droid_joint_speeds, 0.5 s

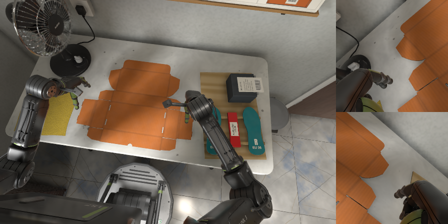R joints 23 43 -34 108 31 -75 37, 469 -238 89, -12 2 -99, 99 3 -12, 72, tips 15 -12 123, 15 105 124, 6 44 75, -10 40 66, -22 39 60. L joints 13 17 -10 108 14 -89 13, 464 228 87, -15 0 -99, -99 1 15, 96, tips 15 12 123, 24 -105 124, 6 -106 125, -10 -40 66, -21 -39 60. Torso joints 455. Base. Camera 173 -187 809, 35 4 -94, 14 -99 1

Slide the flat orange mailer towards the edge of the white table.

[0.00, 0.00, 0.00, 0.00, 0.00, -0.06, 0.04, 0.25, 0.000, 0.000, 0.000, 0.000, 0.000, 0.000, 0.000, 0.000, 0.000, 0.000, 0.000, 0.000, 0.000, 0.000, 0.000, 0.00, 0.00, 0.00, 0.00, 0.00, 0.00, 0.00, 0.00, 0.000, 0.000, 0.000, 0.000, 0.000, 0.000, 0.000, 0.000, 0.000, 0.000, 0.000, 0.000, 0.000, 0.000, 0.000, 0.000, 0.000, 0.000, 0.000]
